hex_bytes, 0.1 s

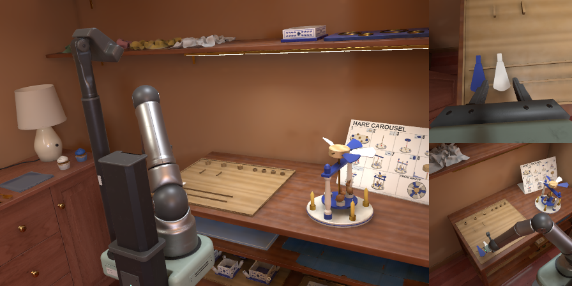R -274 747 1736, 26 87 43, 85 0 -52, 53. Camera 1594, -3 32 95, 100 10 0

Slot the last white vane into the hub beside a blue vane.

8057FE878800800800845
